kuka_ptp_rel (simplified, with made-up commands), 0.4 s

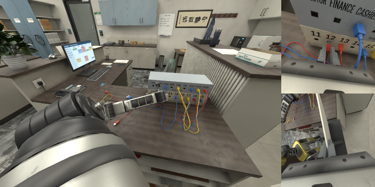R joints 131 65 -121 81 -42 88 -35, 452 -323 329, 4 58 -82, 77 -54 -35, 4. L joints 19 46 -22 97 0 -75 69, 529 465 67, 57 57 -60, 71 -71 0, 14. Torso joints 461. Base. Head 55 35. Camera 91 72 501, 47 67 -57, 82 -57 0

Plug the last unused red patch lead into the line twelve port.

R: PTP_REL {A1 -0.07, A2 -0.13, A3 0.00, A4 -0.09, A5 0.03, A6 -0.03, A7 0.00}
R: GRIP(0.0)
L: PTP_REL {A1 1.30, A2 -0.26, A3 0.00, A4 -2.44, A5 0.49, A6 1.47, A7 -0.99}
L: GRIP(0.0)
